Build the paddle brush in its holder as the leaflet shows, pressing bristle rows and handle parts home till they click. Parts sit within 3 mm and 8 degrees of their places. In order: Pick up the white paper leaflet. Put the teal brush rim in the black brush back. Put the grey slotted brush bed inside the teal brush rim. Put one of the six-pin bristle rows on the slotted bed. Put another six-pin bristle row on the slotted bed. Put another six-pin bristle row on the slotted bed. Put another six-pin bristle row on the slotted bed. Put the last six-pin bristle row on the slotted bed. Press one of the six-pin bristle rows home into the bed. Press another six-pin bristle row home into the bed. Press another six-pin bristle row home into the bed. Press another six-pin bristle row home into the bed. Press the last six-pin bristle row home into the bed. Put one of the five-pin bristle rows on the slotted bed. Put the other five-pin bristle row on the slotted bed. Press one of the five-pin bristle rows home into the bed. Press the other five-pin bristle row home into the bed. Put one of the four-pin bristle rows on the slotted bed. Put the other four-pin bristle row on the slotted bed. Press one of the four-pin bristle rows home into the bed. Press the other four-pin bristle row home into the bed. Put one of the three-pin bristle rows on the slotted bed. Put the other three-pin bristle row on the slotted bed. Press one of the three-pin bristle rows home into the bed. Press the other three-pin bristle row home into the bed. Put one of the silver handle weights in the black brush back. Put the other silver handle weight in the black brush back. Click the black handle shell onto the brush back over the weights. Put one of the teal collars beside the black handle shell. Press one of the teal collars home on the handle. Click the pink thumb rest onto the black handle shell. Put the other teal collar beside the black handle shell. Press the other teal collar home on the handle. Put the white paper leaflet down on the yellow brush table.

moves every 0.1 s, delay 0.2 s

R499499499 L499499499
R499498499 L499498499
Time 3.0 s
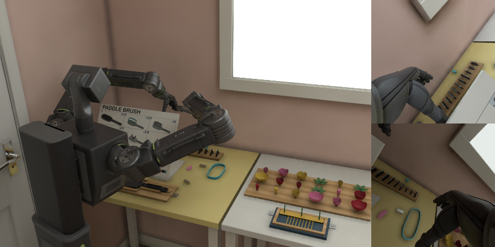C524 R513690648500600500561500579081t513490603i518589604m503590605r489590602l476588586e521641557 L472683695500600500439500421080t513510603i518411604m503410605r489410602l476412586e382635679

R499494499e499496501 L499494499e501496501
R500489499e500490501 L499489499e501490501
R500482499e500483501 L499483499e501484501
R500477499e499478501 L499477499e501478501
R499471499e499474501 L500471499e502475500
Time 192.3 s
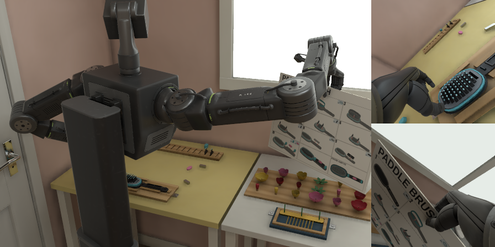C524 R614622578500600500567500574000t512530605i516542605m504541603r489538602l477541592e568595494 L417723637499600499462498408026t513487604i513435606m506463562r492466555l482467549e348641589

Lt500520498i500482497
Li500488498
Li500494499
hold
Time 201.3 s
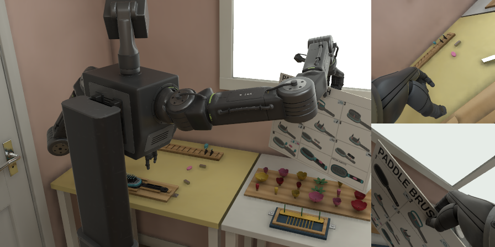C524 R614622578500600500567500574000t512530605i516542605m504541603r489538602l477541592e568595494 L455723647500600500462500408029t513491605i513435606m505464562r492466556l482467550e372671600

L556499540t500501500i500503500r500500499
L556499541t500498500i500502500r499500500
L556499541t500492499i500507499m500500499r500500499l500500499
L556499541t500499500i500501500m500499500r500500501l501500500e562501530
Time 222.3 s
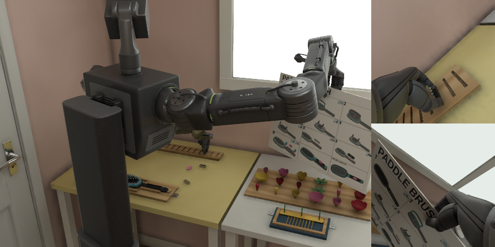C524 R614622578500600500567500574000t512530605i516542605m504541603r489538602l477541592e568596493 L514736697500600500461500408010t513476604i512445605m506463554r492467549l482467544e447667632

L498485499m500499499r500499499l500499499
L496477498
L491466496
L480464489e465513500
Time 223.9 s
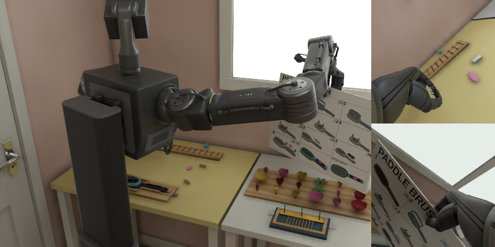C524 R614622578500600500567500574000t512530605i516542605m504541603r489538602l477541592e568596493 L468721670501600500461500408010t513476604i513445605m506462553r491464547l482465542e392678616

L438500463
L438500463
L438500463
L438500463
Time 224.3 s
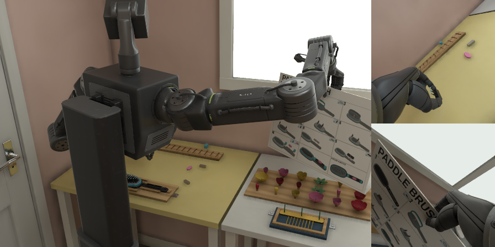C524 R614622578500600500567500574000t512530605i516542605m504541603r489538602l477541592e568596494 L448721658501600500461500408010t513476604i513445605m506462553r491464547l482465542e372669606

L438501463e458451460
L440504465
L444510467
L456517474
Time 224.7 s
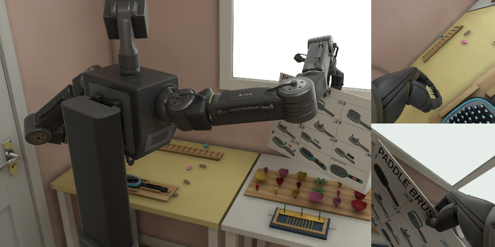C524 R614622578500600500567500574000t512530605i516542605m504541603r489538602l477541592e568596494 L428721646501600500461500408010t513476604i513445605m506462553r491464547l482465542e356655593

L471523483
L485521491
L493514496
hold
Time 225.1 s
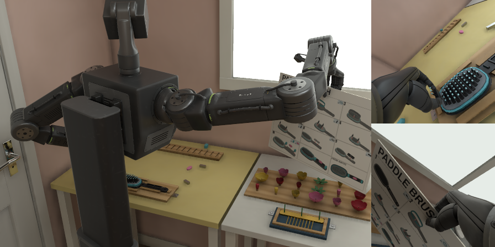C524 R614622578500600500567500574000t512530605i516542605m504541603r489538602l477541592e568595494 L415726638501600500461500408010t513476604i512445605m506462553r491464547l482465542e350645582

hold
hold
hold
hold
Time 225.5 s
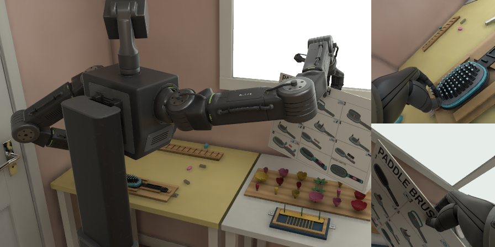C524 R614622578500600500567500574000t512530605i516542605m504541603r489538602l477541592e568595494 L414729637500600499461500408010t513476604i512445605m506462553r491464547l482465542e351646580

hold
hold
hold
hold
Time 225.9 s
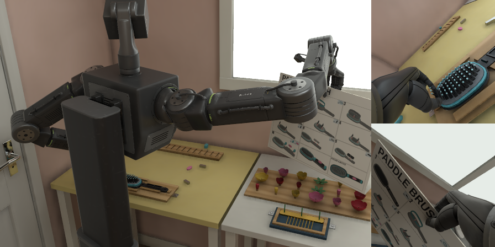C524 R614622578500600500567500574000t512530605i516542605m504541603r489538602l477541592e568595494 L414729637500600499461500408010t513476604i512445605m506462553r491464547l482465542e351646580

hold
hold
hold
L500501500
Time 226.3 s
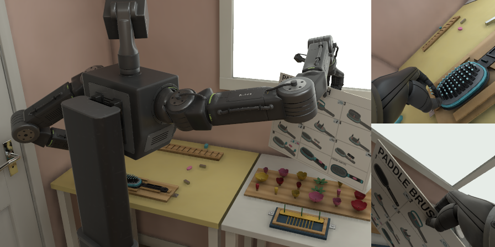C524 R614622578500600500567500574000t512530605i516542605m504541603r489538602l477541592e568595494 L414729637500600499461500408010t513476604i513445605m506462553r491464547l482465542e351646580

hold
hold
hold
hold
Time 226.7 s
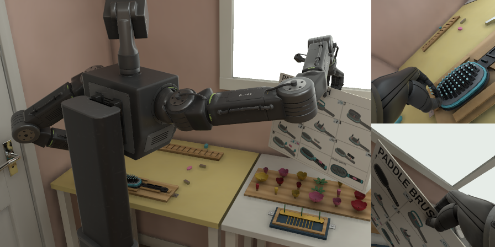C524 R614622578500600500567500574000t512530605i516542605m504541603r489538602l477541592e568595494 L415729637500600499461500408010t513476604i513445605m506462553r491464547l482465542e351647580

L499502499502501499500
L499504499504502498500
L499506499505502498500
L500506499
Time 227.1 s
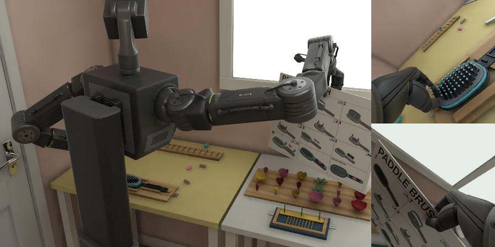C524 R614622578500600500567500574000t512530605i516542605m504541603r489538602l477541592e568595494 L415729637501600500461501408010t513476604i512445605m506462553r491464547l482465542e351647580

L500506499
L499506499501500499500
hold
hold
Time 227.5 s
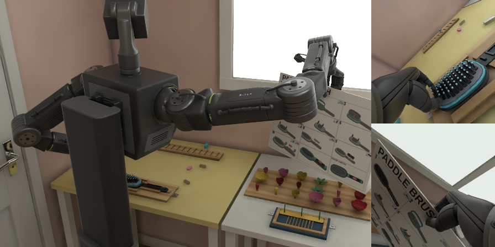C524 R614622578500600500567500574000t512530605i516542605m504541603r489538602l477541592e568595494 L415731637502600504459505409010t513476604i512445605m506462553r491464547l482465542e353649577

L499500500
hold
hold
hold
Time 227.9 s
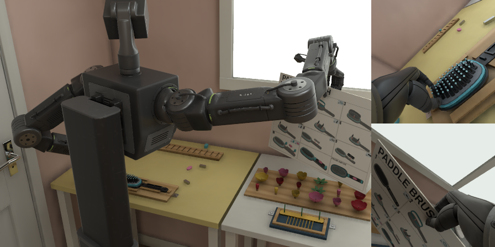C524 R614622578500600500567500574000t512530605i516542605m504541603r489538602l477541592e568595494 L415732637503600505460505409010t513476604i512445605m506462553r491464547l482465542e353649576

hold
hold
Lt501492498i502509498
Lt500499500i500502500
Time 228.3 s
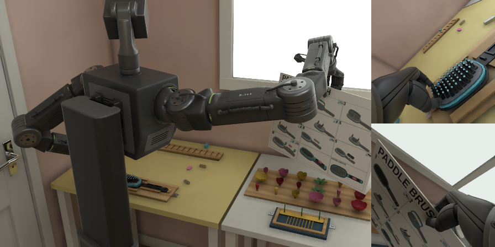C524 R614622578500600500567500574000t512530605i516542605m504541603r489538602l477541592e568596494 L415732637503600504460505409010t513476604i512445605m506462553r491464547l482465542e353649576

Lt500501500i500499500
Lt500501500i500499500
Lt500502500i500498500
Lt500503500i500498500
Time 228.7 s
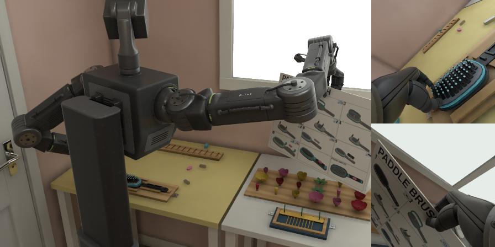C524 R614622578500600500567500574000t512530605i516542605m504541603r489538602l477541592e568595494 L415732637503600505460505409012t513477604i512443606m506462553r491464547l482465542e353649576

Lt500506500i500496499m500501503r500500501l500501502
Lt500506500m500500505r500501503l500501504
Lt500506501i500498500m500500505r501503504l500501503
Lm500500505r500501505l501501505
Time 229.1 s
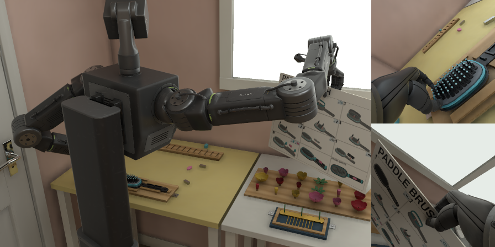C524 R614622578500600500567500574000t512530605i516542605m504541603r489538602l477541592e568595494 L415732637503600505460505409017t512481604i513440605m506463554r491464548l482466543e353649576

L499499499t500501500m500501504
L499496499m500501503r500499503
L499491500t500499500m500500502r500500502
L499485500t500499500l500500501
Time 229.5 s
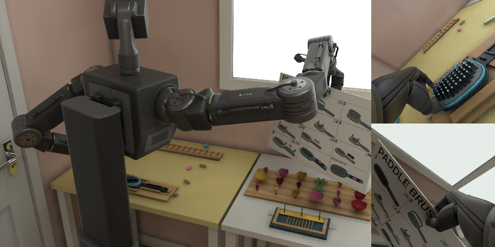C524 R614622578500600500567500574000t512530605i516542605m504541603r489538602l477541592e568595494 L415732637503600504460505409021t512485605i513438605m506463561r491466553l482467549e353649576

L498482500r500500501
L499479500t500499500r500500501
L499481499
L499487500
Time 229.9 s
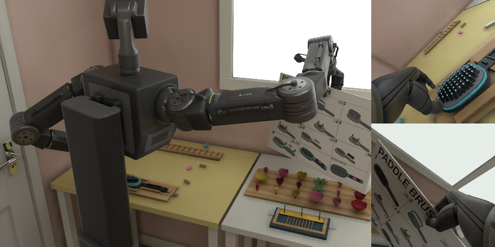C524 R614622578500600500567500574000t512530605i516542605m504541603r489538602l477541592e568595494 L415727637503600505460505409020t512484604i513438605m506463562r492466555l482467550e352647576

hold
hold
hold
hold
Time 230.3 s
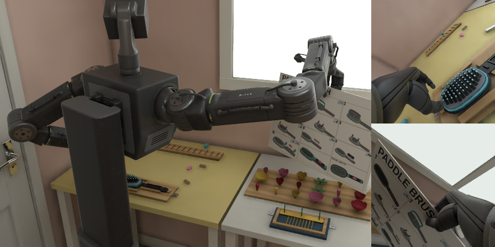C524 R614622578500600500567500574000t512530605i516542605m504541603r489538602l477541592e568595494 L415723637503600505460505409020t513483604i513438605m506463562r492466555l482467550e350643577

Lt500502500i500497500
Lt500509501i500489501
Lt500519501i500480500
Lt500523499i500478498
Lt500518497i500484497
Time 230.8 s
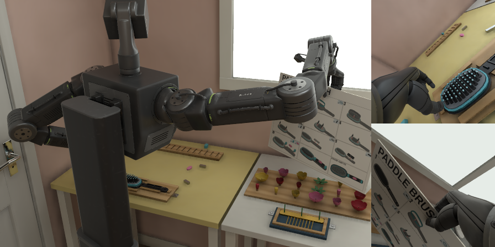C524 R614622578500600500567500574000t512530605i516542605m504541603r489538602l477541592e568595494 L415723637503600505460505409024t512486605i512434606m506463562r492466555l482467550e350643577

Lt500510498
hold
hold
L501501504499500501500t500499501i500505502
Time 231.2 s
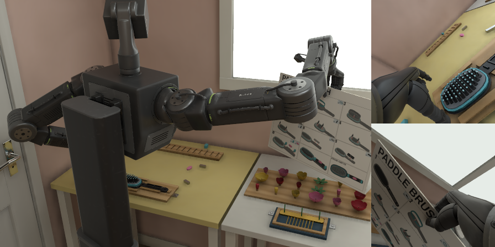C524 R614622578500600500567500574000t512530605i516542605m504541603r489538602l477541592e568595494 L415723637503600505460505409059t512509604i512412604m506463562r492466555l482467550e350643577

L503503508498499501500t500493501i500512497
L504504511498499501500t500490499i500516491
L505505513498499501500t500488494i500512487
L505505513497499501500i501508490
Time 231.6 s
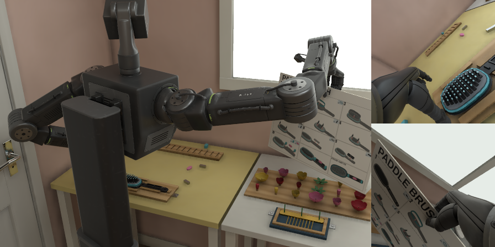C524 R614622578500600500567500574000t512530605i516542605m504541603r489538602l477541592e568595494 L415723638502600504460504408056t512509603i512417605m506463562r492466555l482467550e350644578

L505504513497499502500i501503495
Li500502498
L501501504t500504490
Lt500499488
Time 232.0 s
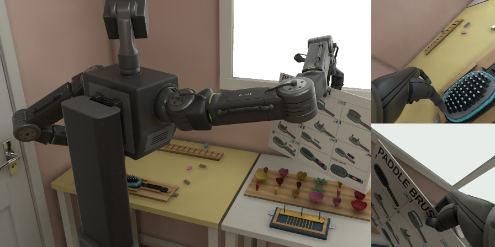C524 R614622578500600500567500574000t512530605i516542605m504541603r489538602l477541592e568595494 L417725642501600501461501408031t513491606i513432592m506463562r492466555l482467550e351647585

L499500500t500497493
Lt499496495
Lt500497498
Lt500498501i501504500r500500499
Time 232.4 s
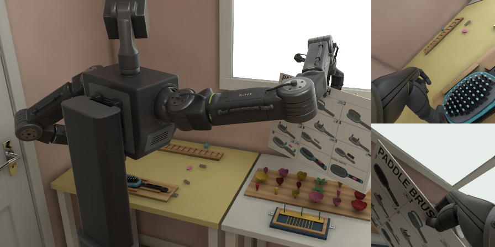C524 R614622578500600500567500574000t512530605i516542605m504541603r489538602l477541592e568596494 L418725644500600500461500408032t513492593i513432591m506463562r492466555l482467550e351648586

Lt500501500i500500501r500501500
Lt500499499i500502500r500501500
Li500498500r500500501
hold
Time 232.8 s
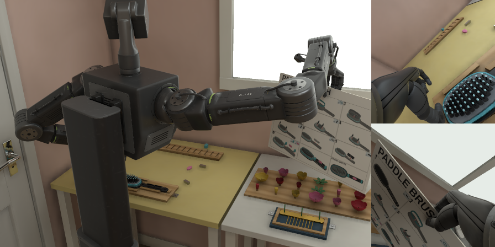C524 R614622578500600500567500574000t512530605i516542605m504541603r489538602l477541592e568595494 L418725644500600500461500408029t513490592i513434591m506463562r492467555l482467550e351648587

hold
L499507499500500499500
L498513498
L498514498
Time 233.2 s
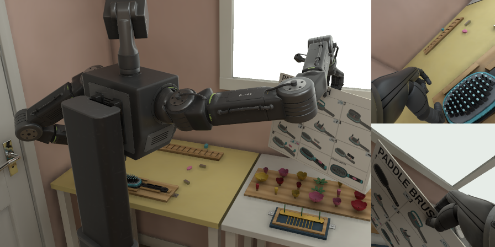C524 R614622578500600500567500574000t512530605i516542605m504541603r489538602l477541592e568595494 L418725644500600500461500408028t513489591i513432591m506463562r492466556l482467550e351648587

L498511499
L499508499
L499508499
L499507500
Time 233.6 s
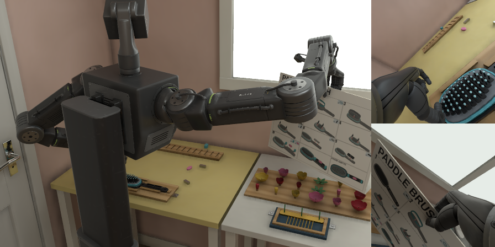C524 R614622578500600500567500574000t512530605i516542605m504541603r489538602l477541592e568595494 L418730643500600500461500408028t513489591i513432591m506463562r492466556l482467550e352650585

L499507499
L498507500t500501500
hold
Lt501502500
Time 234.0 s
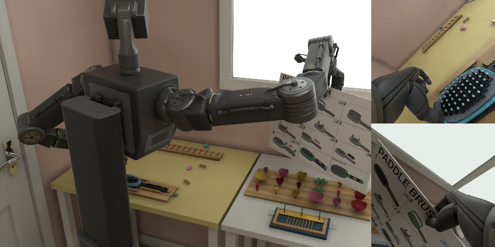C524 R614622577500600500567500574000t512530605i516542605m504541603r489538602l477541592e568595494 L418731643500600500461500408027t512488590i513432591m506463562r492466556l482467550e353651586

hold
Lt501503501
hold
L498503500e500500499
L498499500t502503501
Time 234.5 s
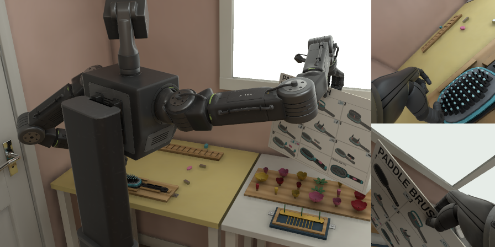C524 R614622577500600500567500574000t512530605i516542605m504541603r489538602l477541592e568596494 L418731643500600499461499408027t512488590i513432591m506463562r492466556l482467550e353651586

L498495500
L498493499
L503492497
L512495494t499499499
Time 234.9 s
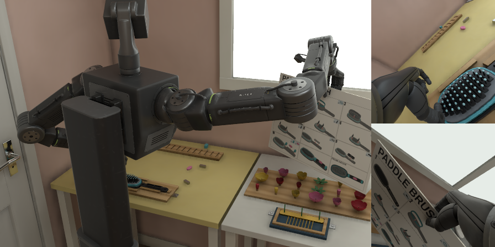C524 R614622578500600500567500574000t512530605i516542605m504541603r489538602l477541592e568596494 L418730643500600499461499408029t513490591i513432591m506463562r492466556l482467550e353650587

L520497490
L525499489
L527499488t500499500
L527499488
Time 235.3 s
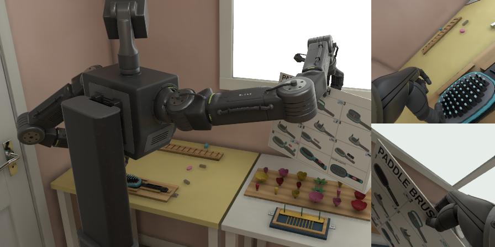C524 R614622578501600500567500574000t512530605i516542605m504541603r489538602l477541592e568595494 L421728642500600500461500408029t513490591i513432591m506463562r492466556l482467550e353651585

L527499488
L527500487
L527500487e516519495
L527500488e517518496
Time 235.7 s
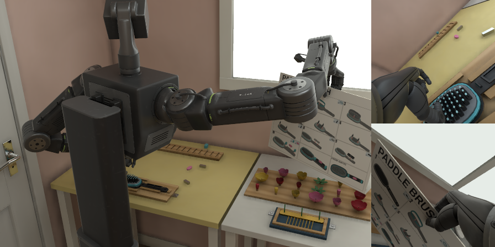C524 R614622578500600500567500574000t512530605i516542605m504541603r489538602l477541592e568595494 L430728638500600500461500408028t513489591i513432591m506463562r492466556l482467550e358658583

L522501490e514515497
L514504493
L505506497
L501507499
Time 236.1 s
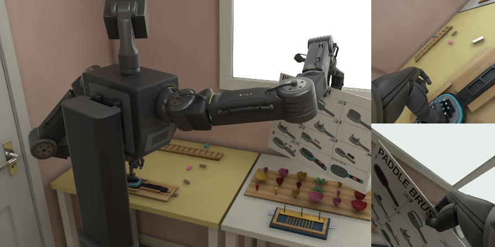C524 R614622578500600500567500574000t512530605i516542605m504541603r489538602l477541592e568595494 L439728634500600500461500408028t513489591i513432591m506463562r492466556l482467550e364664581

L499507500
L499507500
L498507499
Lt500501500
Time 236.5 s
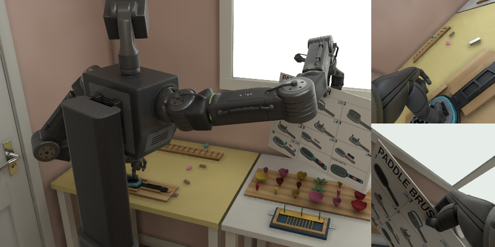C524 R614622578500600500567500574000t512530605i516542605m504541603r489538602l477541592e568596494 L441730634500600500461500408028t513489591i513432591m506463562r492466556l482467550e366666580

hold
Lt500502500
hold
Lt501503501
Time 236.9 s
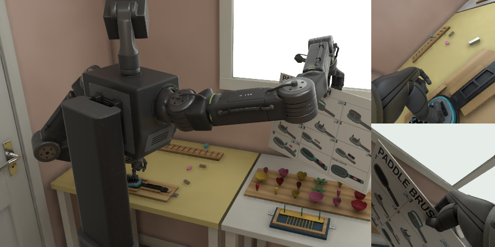C524 R614622577500600500567500574000t512530605i516542605m504541603r489538602l477541592e568596494 L441731633500600499461500408027t512487590i513432591m506463562r492466556l482467550e366666581

hold
hold
L498502500t502503501
L498497500
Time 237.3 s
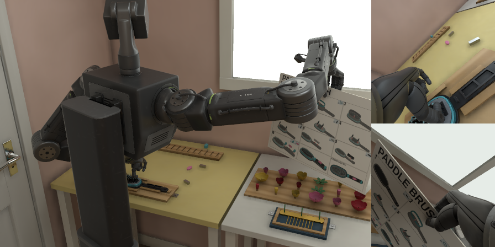C524 R614622578500600500567500574000t512530605i516542605m504541603r489538602l477541592e568596494 L441731633500600499461499408027t512488590i513432591m506463562r492466556l482467550e366666581

L498494500t502503501
L498491500
L498485499t500500499
L498478499t499498499
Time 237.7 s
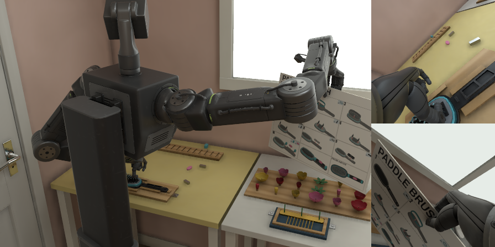C524 R614622578500600500567500574000t512530605i516542605m504541603r489538602l477541592e568596494 L441730634500600499461499408030t514490591i513432591m506463562r492466556l482467550e366666581

L499479500
L499486500
hold
hold
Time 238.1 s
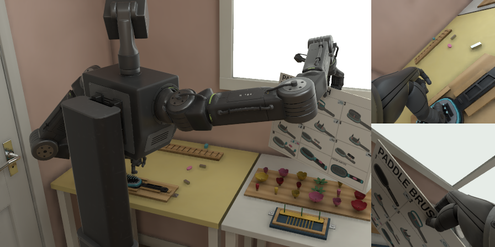C524 R614622578500600500567500574000t512530605i516542605m504541603r489538602l477541592e568596494 L441724634500600500461500408029t513489591i513432591m506463562r492466556l482467550e364664581

hold
hold
Lt500501502i500499503m500500502
Lt502505508i500493510m499499513
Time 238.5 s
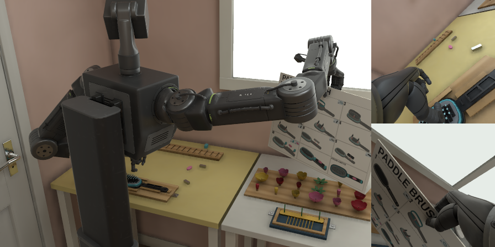C524 R614622578500600500567500574000t512530605i516542605m504541603r489538602l477541592e568596494 L441723634500600500461500408028t513489590i513432591m506463562r492466556l482467550e364664581

Lt500511512i502481511m498485532
Lt500517510i503482508m499459538
Lt498515505i505488503m501451527
Lt501509501i505498501m502469510
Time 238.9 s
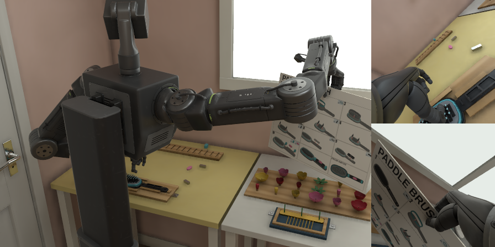C524 R614622578500600500567500574000t512530605i516542605m504541603r489538602l477541592e568596494 L441723634500600500461500408040t514494599i513422601m504461578r492466556l482467550e364664581

Lt500503500i504500500m501485500
Lt500502499i502500500m500493499
Li501500500m500494500
Lt499501500
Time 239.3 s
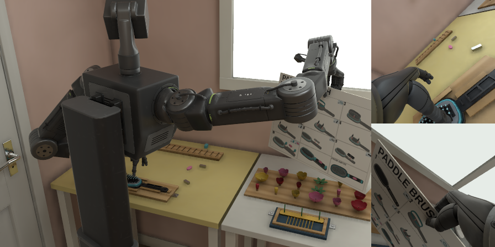C524 R614622578500600500567500574000t512530605i516542605m504541603r489538602l477541592e568596494 L441723634500600500461500408080t514509604i519412604m505416605r492466556l482467550e364664581

Li500500501
L501500500500501500500t500491501i500506501m500503500
L511500500500504500500t500485501i500513501m500509500
L524500500500507500500t500486501m500512500
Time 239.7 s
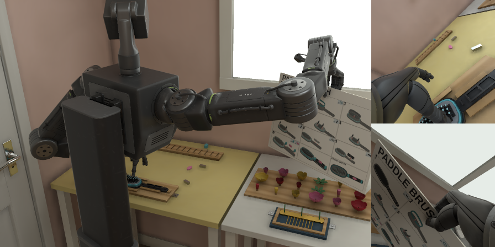C524 R614622578500600500567500574000t512530605i516542605m504541603r489538602l477541592e568596494 L441723634500600500461500408080t512511603i520411604m505410605r492466556l482467550e364664581

L540501500500511500500t500488500i500507499m500512500
L552501500500514500500t500488500i500507499m500512500
L559500500500516499500t500489500i500511500m500512500
L562500499500517499500t500496500i500511500m500512500
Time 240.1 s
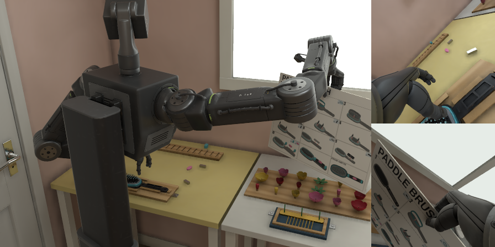C524 R614622578500600500567500574000t512530605i516542605m504541603r489538602l477541592e568596494 L447723634500600500455500410058t513494605i520425606m505422605r492466556l482467550e367668584

L562499499500517499500t500497500i500505500m500505500e544525531
L563499499500517499500t500497500i500505500m500505500e546522531
L562501499500517499500m500503500
L559505500500516499500t500499500i500502500m500502500r500500499
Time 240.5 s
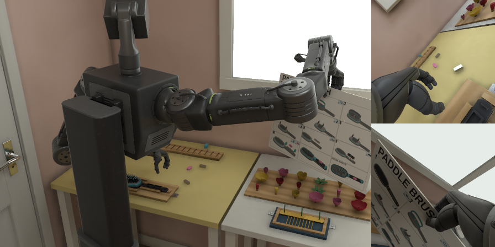C524 R614622578500600500567500574000t512530605i516542605m504541603r489538602l477541592e568596494 L467724634500600500440500420037t513486605i520436605m505436605r492466556l482467550e381677593

L546513499500513499500t501493499i499504499m500504499r500500498l500500499
L531522499500509499500t500499500i500501500m500501500r500500499l501500500
L516526499500505499500r500500501
L506526500r500500501l500500501
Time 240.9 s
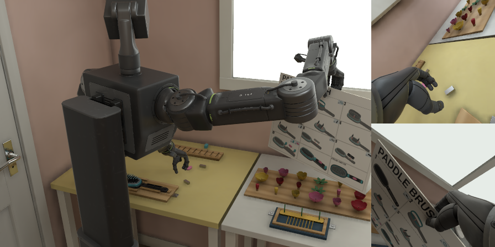C524 R614622578500600500567500574000t512530605i516542605m504541603r489538602l477541592e568596494 L487725634500600500427500432030t513482604i520440605m505439605r492466555l482467550e396683601

L501518500
hold
hold
hold
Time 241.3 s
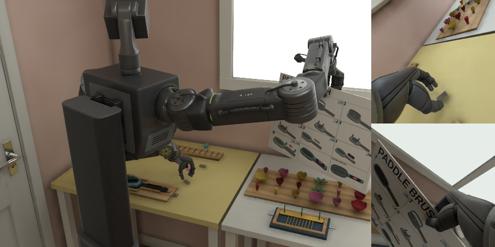C524 R614622578501600500567500574000t512530605i516542605m504541603r489538602l477541592e568596493 L491733634500600500424500435029t513482605i520440605m505440605r492466556l482467550e400684602

hold
hold
hold
hold
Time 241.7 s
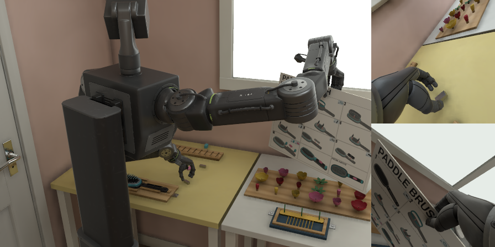C524 R614622578500600500567500574000t512530605i516542605m504541603r489538602l477541592e568596494 L491734634500600500424500435030t513482605i520440605m505440605r492466556l482467550e400684601

hold
hold
hold
L498504500499501500500
